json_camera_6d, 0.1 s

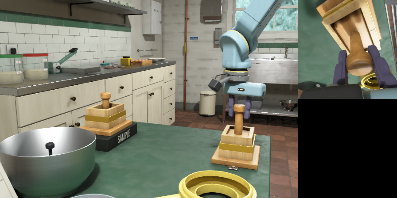R 241 37 826, -1 98 18, 79 12 -60, 32. Camera 320, 0 -98 -18
{"arm": {"position": [0.241, 0.037, 0.826], "rotation": [0.615, -0.139, 0.776, 0.789, 0.117, -0.604], "gripper": 0.032}}

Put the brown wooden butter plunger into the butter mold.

{"arm": {"position": [0.242, 0.042, 0.826], "rotation": [0.615, -0.139, 0.776, 0.789, 0.117, -0.604], "gripper": 0.000}}
